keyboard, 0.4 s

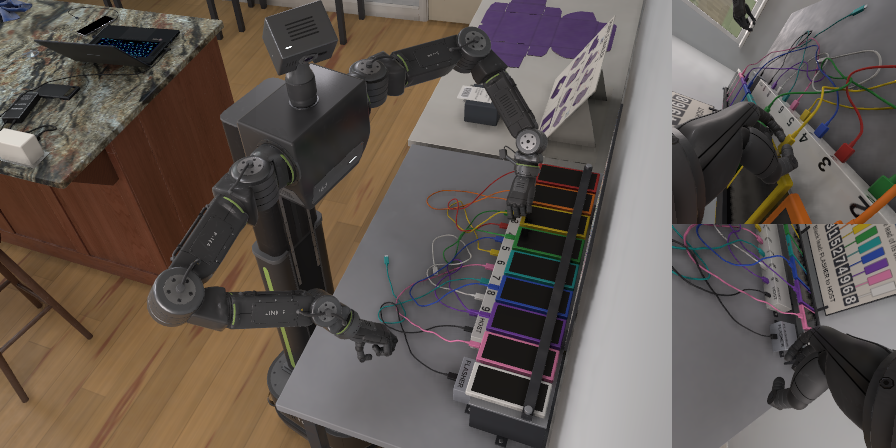R -45 1230 789, 10 94 -33, 96 0 28, 16, tips 14 20 90, 14 59 91, 5 37 62, -8 33 56, -18 33 50. L 340 1271 1224, 12 99 -9, 52 1 86, 0, tips 16 -30 89, 16 -48 92, 6 -38 52, -8 -36 47, -18 -35 43. Base. Camera 1370, -8 71 70, 99 11 0

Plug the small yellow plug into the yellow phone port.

R> x1 L> d1 s1 i2 l1 x1 thumb 0 -1 0 index 0 1 0
